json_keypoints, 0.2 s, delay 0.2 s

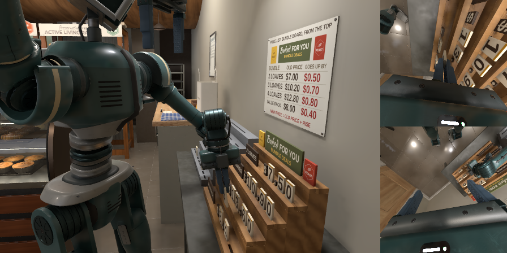R 301 -81 1343, 0 0 -100, 0 100 0, 110. L 378 113 949, 17 -3 -98, 86 50 14, 5. Base. Camera 571 -542 1288, -41 89 -22, 91 42 0
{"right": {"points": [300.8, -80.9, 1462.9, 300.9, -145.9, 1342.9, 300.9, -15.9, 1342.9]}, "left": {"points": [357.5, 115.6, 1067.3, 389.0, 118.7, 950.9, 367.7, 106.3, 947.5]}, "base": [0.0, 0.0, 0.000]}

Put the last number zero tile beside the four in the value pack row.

{"right": {"points": [301.1, -81.2, 1462.8, 301.0, -146.1, 1342.7, 301.1, -16.1, 1342.9]}, "left": {"points": [396.7, 35.0, 1057.4, 426.5, 36.4, 940.7, 409.3, 26.4, 937.9]}}
